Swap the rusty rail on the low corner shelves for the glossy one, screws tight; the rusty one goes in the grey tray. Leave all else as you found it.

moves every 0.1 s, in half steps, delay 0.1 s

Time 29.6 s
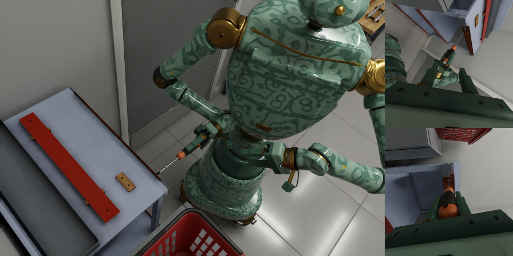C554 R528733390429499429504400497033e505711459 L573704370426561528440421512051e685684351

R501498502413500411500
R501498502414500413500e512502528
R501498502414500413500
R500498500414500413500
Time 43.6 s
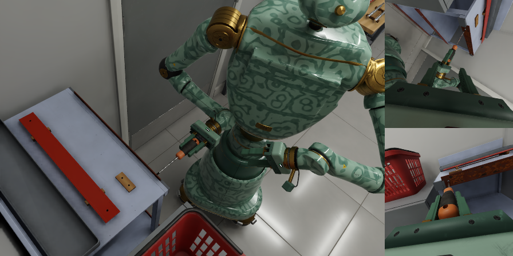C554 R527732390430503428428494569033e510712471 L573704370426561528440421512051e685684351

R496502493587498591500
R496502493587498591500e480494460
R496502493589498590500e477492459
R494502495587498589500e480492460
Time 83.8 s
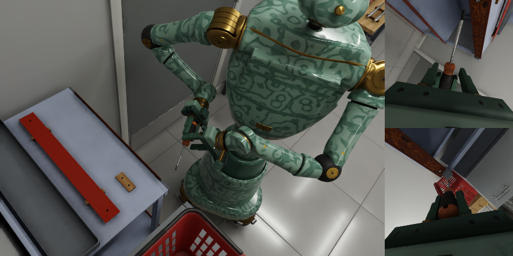C554 R530729403472508404560579488032e491689486 L529730397425561526440421513051e641704368

L483514507
hold
L496500501
hold
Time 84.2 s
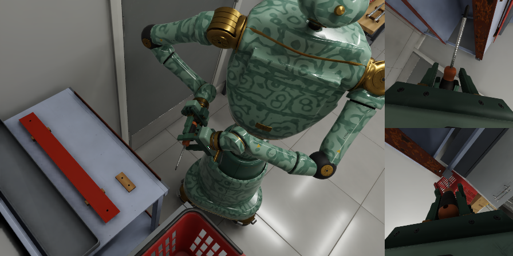C554 R530729403472508404560579488032e491689486 L526733398425561526440421513051e638705371

L500498500500500500460
L502500499500500500460
L502500499500500500460
L502500499500500500474
hold
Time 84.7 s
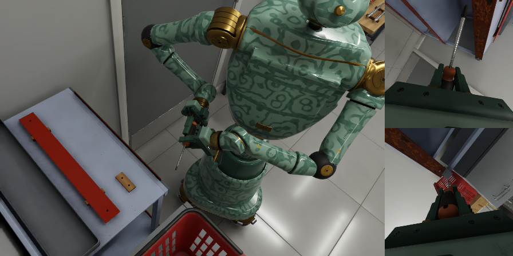C554 R530729403472508404561579489032e491689486 L525732398425561526440421513026e638705371

hold
hold
hold
R500500500500500500518
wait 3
R501498502
hold
R503498512
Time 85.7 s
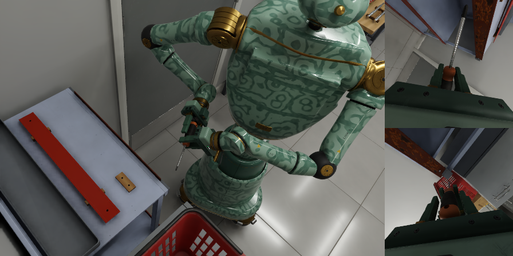C554 R530729403472508404561579489050e491688486 L526733398425561526440421513026e638705371

R509498529
R515496550
R522494567
R523494572
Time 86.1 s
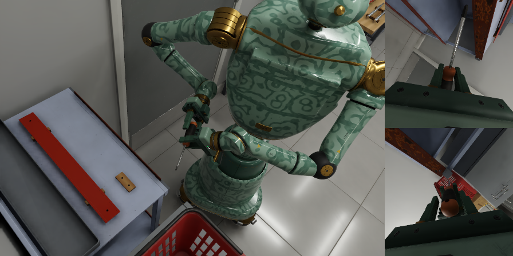C554 R532728409472508404561579489050e491687489 L526732398425561526440421513026e638705371

R521494571 L502498499
R516494554 L513488496
R509496531 L531474491
R505500511 L553460480
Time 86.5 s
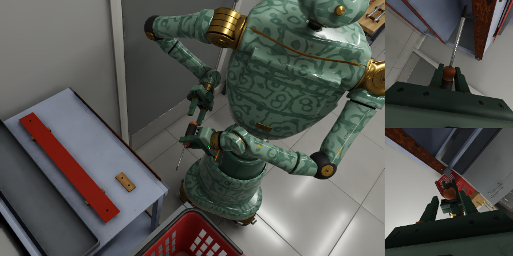C554 R536727423472508404561579489050e493684495 L526732397425561526440421513026e639704370

R502500501 L569448471
R491502490500504500465 L579442462
R471508473499512498500 L584446454
R453516453499520498500e501520483 L590450444
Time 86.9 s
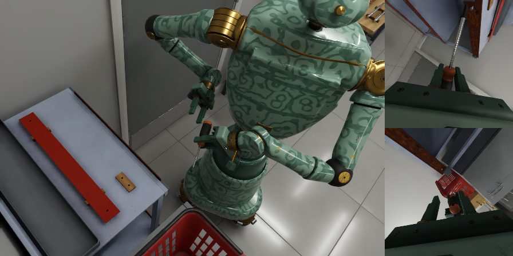C554 R536727424471508405561579488030e494684495 L540722392425561526440421513026e650702363

R439520435499526498500 L594450437502502499500
R437520421502530499500 L595448434502504499500
R440518411504530501500 L593450435
R452512408506528505500 L580456445502502499500
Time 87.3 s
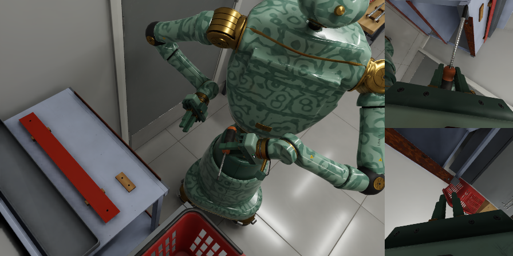C554 R524731411455508411558578478015e495690491 L559711380425561527440421513026e670693354

R462508407507524510500e528558452 L561466459
R470506405511522516500e530560439 L538478474
R471502394513520523500e534564423 L519490486
R471498396514518527500e533556419
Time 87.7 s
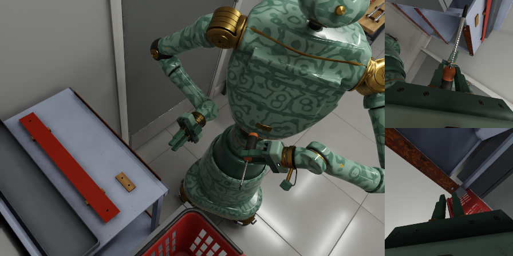C554 R515733391439508421548583471015e501702481 L572704371425561528440421512026e684685351

R473496410513512530500e522538425
R478496432509508524500
R484498461506504513500
R489498483504500505500 L501498502
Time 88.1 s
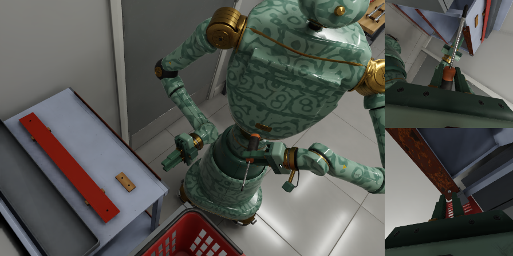C554 R510733372430501428527593474015e506711466 L573704370425561528440421512026e685684351

hold
R500500500
hold
hold
R491500492
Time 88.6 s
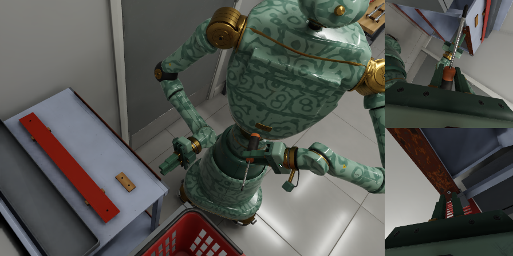C554 R508733369430500428525594476015e506711464 L573703370425561528440421512026e685684351

R482500482
R481500478
R482500482
R486500487
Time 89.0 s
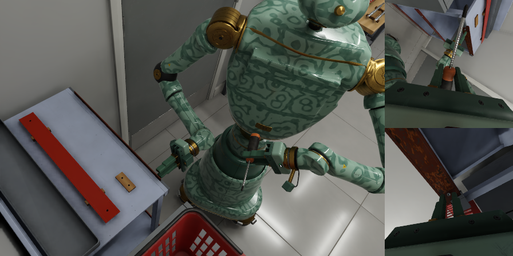C554 R506733366430500428525594476015e505711463 L573703370425561528440421512026e685684351

R488498489
R494498493
hold
hold
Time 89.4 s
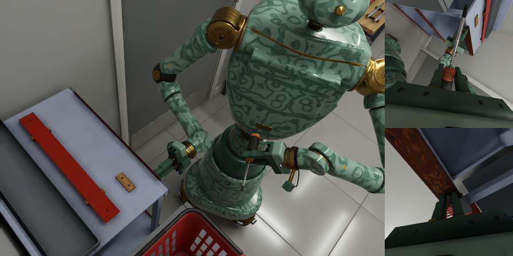C554 R504733364430500428525594476015e504710461 L573703370425561528440421512026e685684351

R498498499498500501485
hold
hold
hold
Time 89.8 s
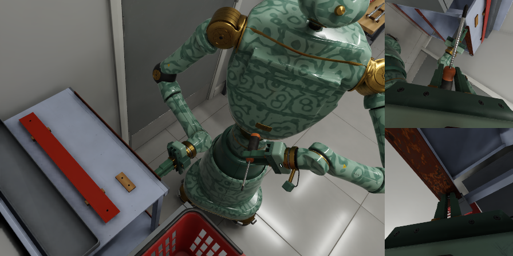C554 R504733365430500428525594475008e505710461 L573703370425561528440421512026e685684351

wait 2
R500500500532500532500
R502500501562500563500e479488479
R502500501578500579500
R502500501578500579500
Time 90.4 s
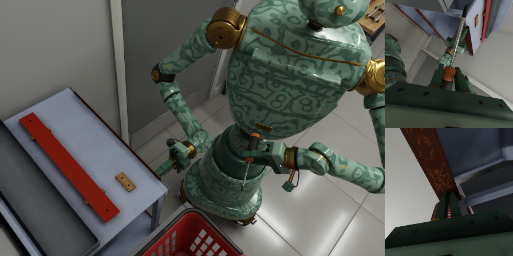C554 R504733365430500428504600496008e503709460 L573704370425561528440421512026e685684351

R502498501578498579500
R502498501578498579500e478482475
R502498501578498579500
R502498501575500578500
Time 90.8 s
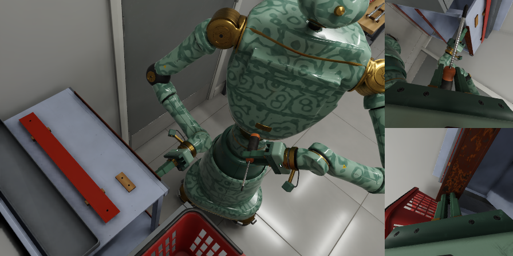C554 R504734365430501428451573548008e498706455 L573703370425561528440421512026e685684351

R502498501576500580500
R500498500578498579500e481482472
R500498500577498577500
R502498499578500579500
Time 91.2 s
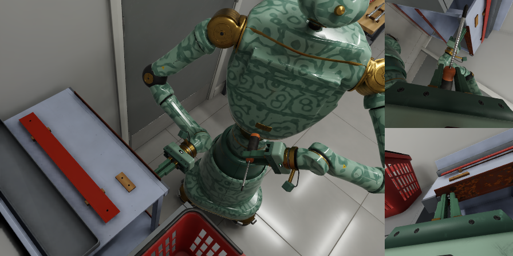C554 R504734365430500429429503570008e495703450 L573704370425561528440421512026e685684351

R502496499576500580500
R502496499578498579500e487480469
R502498499578498579500
R501498498577498577500
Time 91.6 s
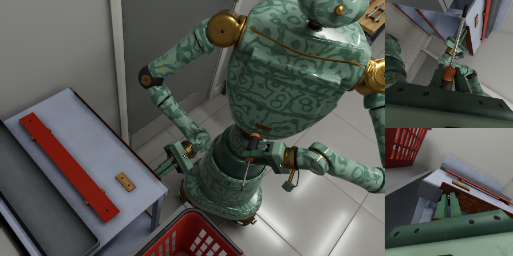C554 R504733365430500429449430550008e492700445 L573703370425561528440421512026e685684351

R504498499577500577500
R504498499578500579500
R504498499578498579500e492482465
R502498499578498579500
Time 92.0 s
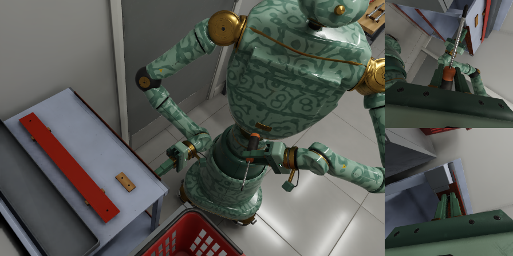C554 R504733365430500429500400500008e491697439 L573703370425561528440421512026e685684351

R501498498577500577500
R501498498578500579500
R502498499577500577500
R504500499572500573500
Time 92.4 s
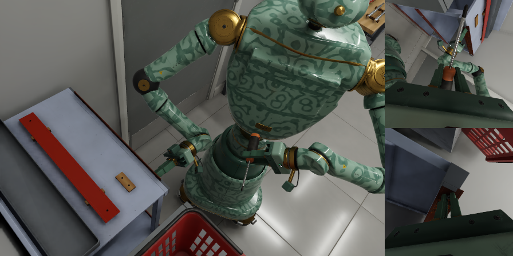C554 R504733365430500429552431449008e489693433 L573703370425561528440421512026e685684351

R504500501547500547500
R506498505
R506498505
hold
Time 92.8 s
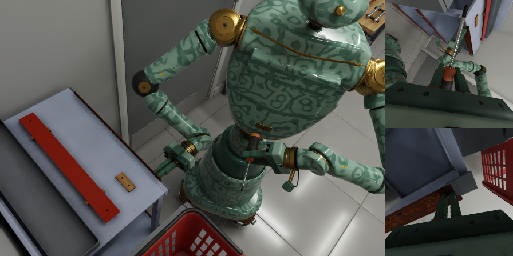C554 R504733365430500429569474433008e489691429 L573703370425561528440421512026e685684351

hold
hold
R505500503
R509500510
R516498520498502494500
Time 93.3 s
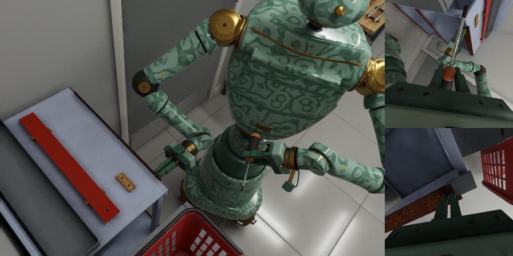C554 R505733366430500429569473433008e489691429 L573703370425561528440421512026e685684351

R519494530497504484500
R510488535493510462500
R497484532488516439500e477484536
R489480526484524425500e473478537
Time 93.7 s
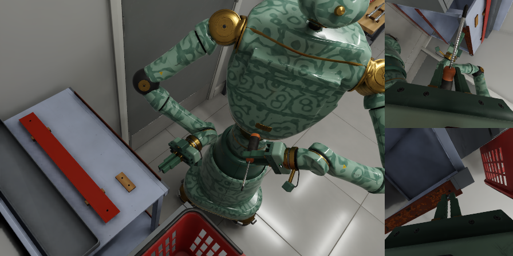C554 R508732371428509431562463431008e489693434 L573703370425561528440421512026e685684351

R488476522481532422500e476480538
R487474519479540421500e484486538
R487474514477548423500e489492533
R490474509476554426500
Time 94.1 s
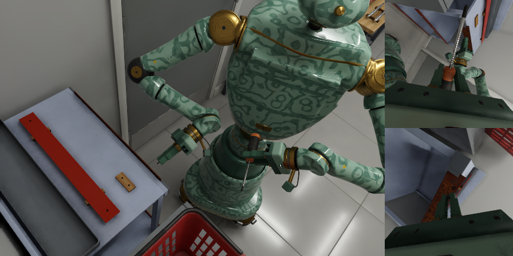C554 R505727376428541444515431430008e484689442 L573703370425561528440421512026e685684351

R492474507475560430500
R492474500475564436500
R493476496476568440500e514518492
R491476492477574444500e498492473
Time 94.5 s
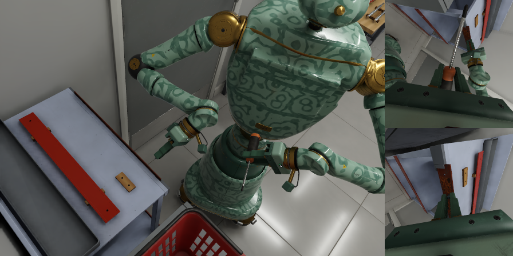C554 R503722377437568463451428451008e484690446 L573704370425561528440421512026e685684351

R491478490476578449500e473448458
R490478486478584452500e457412452
R490478486478586454500e464418463
R489478483479590458500
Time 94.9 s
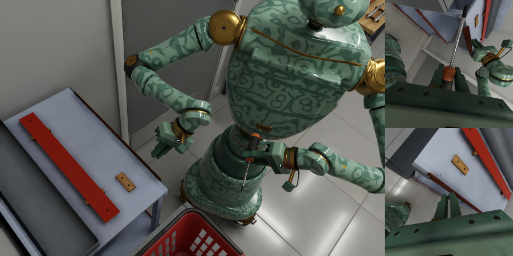C554 R501718375451585481413450501008e480682439 L573704370425561528440421512026e685684351

R486482479480594462500
R482486476482596468500
R481490477483594472500
R478492473484598473500
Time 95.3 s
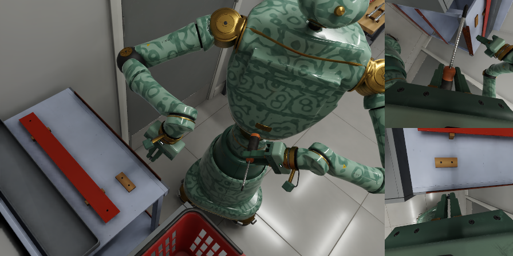C554 R498714371468595495426478564008e477672433 L573703370425561528440421512026e685684351

R471494471484602475500
R464500471487602479500e502492491
R459506473489602483500e502498493
R454514478490600486500
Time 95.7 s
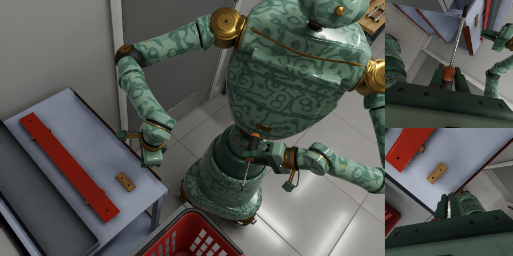C554 R492713365486599502486496599008e477668431 L573703370425561528440421512026e685684351

R448520480490598486500
R447526484492588488500
R451530489493574492500
R467528495495546497500
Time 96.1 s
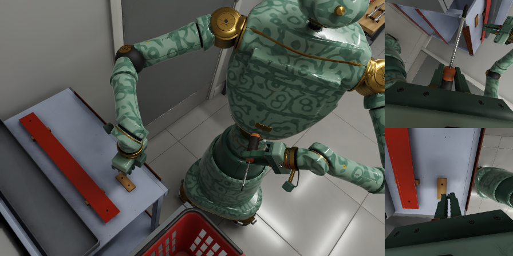C554 R482717360498600502553499585008e477668431 L573703370425561528440421512026e685684351

R485520498498518501500
R498510501498504501500
hold
R501500502500500500500
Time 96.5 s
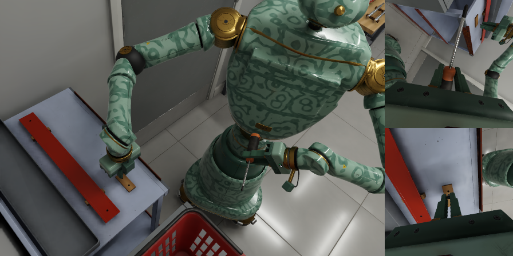C554 R477722359500600500570500572008e477670431 L573703370425561528440421512026e685684351

hold
hold
R495500506
R492504509
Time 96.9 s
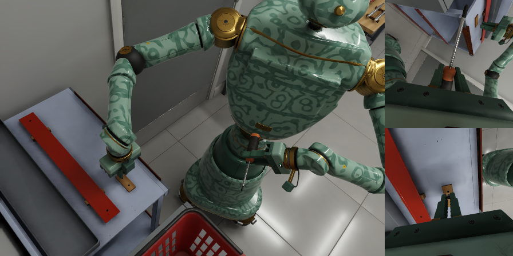C554 R477722359500600500570500571008e477670431 L573703370425561528440421512026e685684351

R495508506
R500512500
R503510495
R503506497
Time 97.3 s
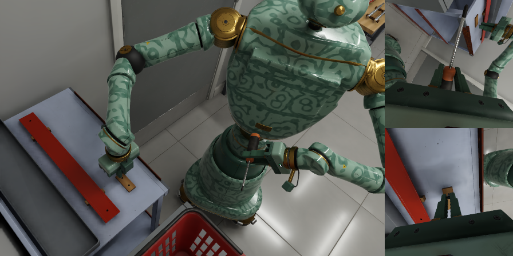C554 R476724360500600500570500572008e477670432 L573703370425561528440421512026e685684351

R502502499
hold
hold
R500506500
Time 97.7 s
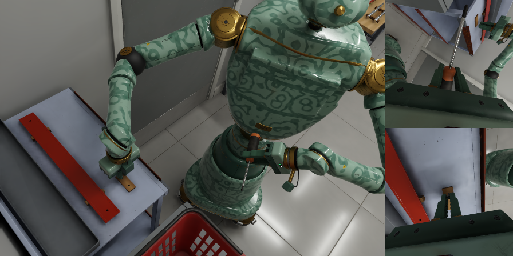C554 R477725359500600500570500572008e477671432 L573703370425561528440421512026e685684351

R502510499
R502510499
R501506498
R501506498
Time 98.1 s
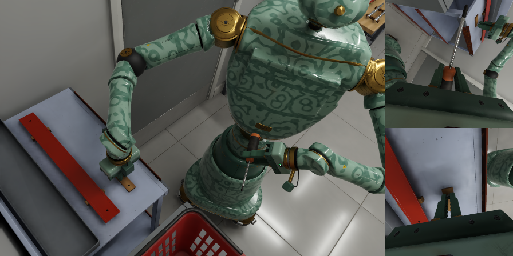C554 R477727359500600500570500572008e478672432 L573703370425561528440421512026e685684351

R502508499
R502508499
R502506499
hold
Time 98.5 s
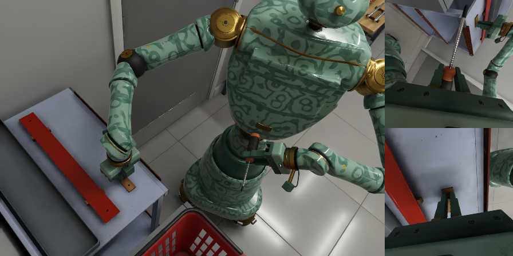C554 R477728359500600500570500572008e478673431 L573703370425561528440421512026e685684351

hold
hold
R500502500500500500510
R500500500
hold
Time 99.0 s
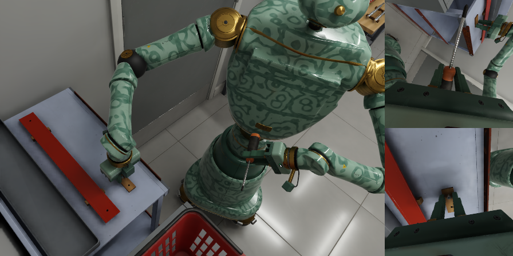C554 R477729359500600500570500572018e478673431 L573704370425561528440421512026e685684351

R501496502
hold
hold
R500496500
R500484500
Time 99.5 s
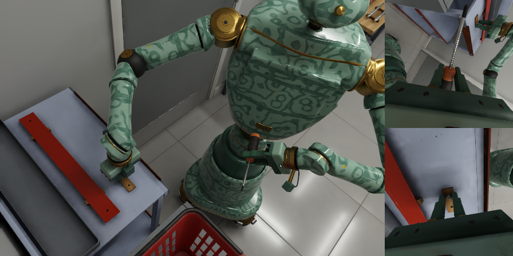C554 R477728359500600500570500572018e478673431 L573703370425561528440421512026e685684351

R502472499498500501495
R505464488487500506500
R509462474475500514500
R511472467461500522500
